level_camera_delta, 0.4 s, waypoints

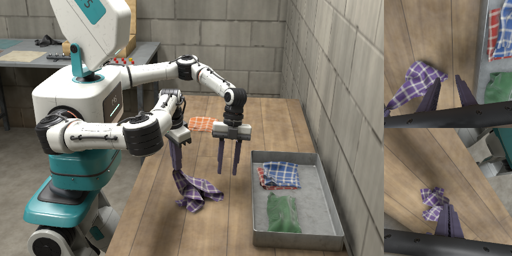R -50 738 1344, 6 98 19, -57 -12 81, 2. L 121 786 1391, -10 97 -21, 100 10 0, 40. Base. Camera 876, 0 41 91, 100 0 0

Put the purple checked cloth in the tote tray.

R493501501501512503498 L497504491500501501500 B500500500
